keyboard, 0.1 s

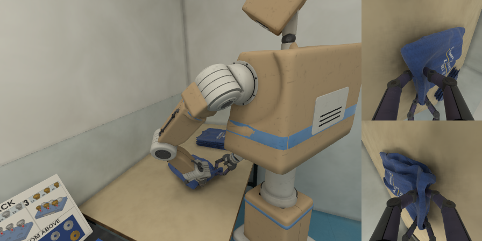R 158 644 950, -56 72 41, 39 66 -64, 1, tips 0 -8 147, 0 10 148. L 42 644 880, -6 71 71, -40 -66 63, 3, tips 0 9 147, 0 -11 148. Base. Camera 692, -3 31 95, 100 9 0

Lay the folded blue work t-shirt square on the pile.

R> r6 w1 x1 L> r6 x3
